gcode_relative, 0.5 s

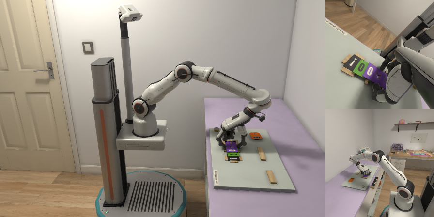R 550 -267 25, 0 -2 -100, -100 4 0, 32, tips 22 30 163, 22 103 164, 9 64 89, -15 61 80, -31 59 72. Base. Camera 324 -1571 770, -9 92 -37, 100 8 -3

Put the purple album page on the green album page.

G91 G1 X0.7 Y-0.2 Z-1.7 A0.0 B0.0 C0.0 S28.6
M100 (thumb) 0.5 -2.0 -0.6
